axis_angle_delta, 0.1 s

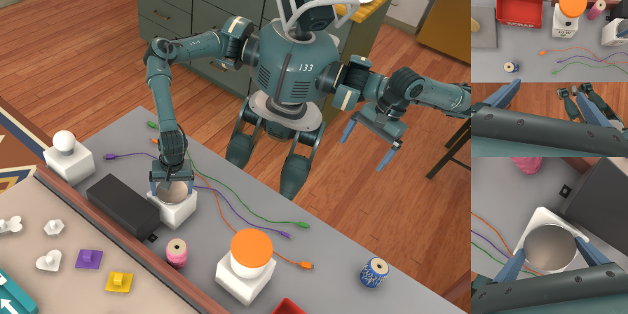R 565 -167 113, -1 0 -100, 53 -85 -1, 98. L 396 302 381, 24 -12 -96, -42 -91 1, 110. Base. Camera 1220 213 1097, -65 -20 -73, -40 91 12

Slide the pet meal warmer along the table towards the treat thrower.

right position: 1.0 4.2 0.5; rotation: -0.72 -0.48 0.50 0.1; gripper: 8.4
left position: -0.1 0.1 0.0; rotation: -0.71 -0.70 -0.08 0.1
base: 0.0 0.0 0.0
